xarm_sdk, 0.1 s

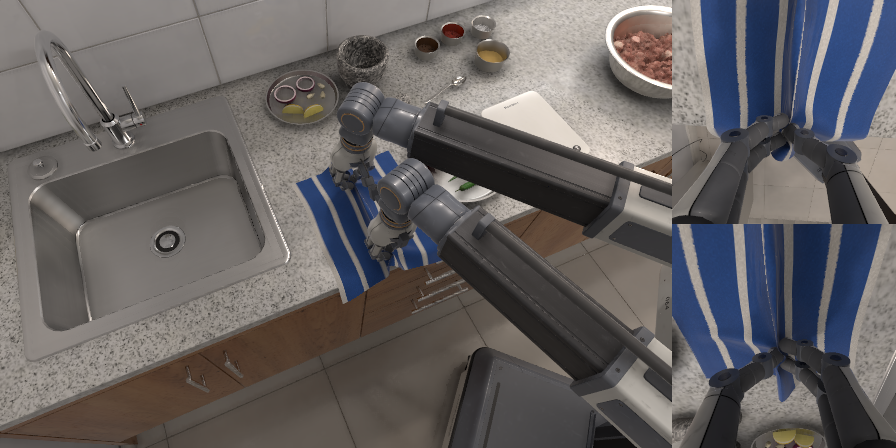R 762 -244 47, 9 -5 -99, 70 71 3, 0, tips 0 -9 145, 12 3 146, -12 2 147. L 634 -117 46, 4 -2 -100, -70 -72 -2, 0, tips 0 8 145, 12 -3 147, -12 -4 146. Camera 578 261 858, 19 -43 -88, -93 -37 -1
right.set_servo_cartesian([761.7, -244.1, 46.6, 178.5, 5.8, 135.0])
right.set_gripper_position(0)
right.move_thumb(0.0, -9.0, 145.1)
right.move_index(11.5, 3.1, 145.8)
right.move_middle(-11.5, 2.4, 147.1)
left.set_servo_cartesian([634.3, -117.2, 46.4, -179.1, -2.6, -44.3])
left.set_gripper_position(0)
left.move_thumb(0.0, 8.0, 145.4)
left.move_index(11.5, -2.9, 147.3)
left.move_middle(-11.5, -4.1, 146.2)

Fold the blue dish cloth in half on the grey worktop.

right.set_servo_cartesian([765.0, -241.5, 64.9, 175.1, 5.6, 134.2])
right.move_thumb(0.0, 6.1, 138.5)
right.move_index(11.5, -6.8, 141.3)
right.move_middle(-11.5, -11.2, 140.5)
left.set_servo_cartesian([637.7, -113.9, 64.8, -177.4, -2.7, -44.4])
left.move_thumb(0.0, -7.6, 137.9)
left.move_index(11.5, 10.6, 140.6)
left.move_middle(-11.5, 6.9, 140.8)
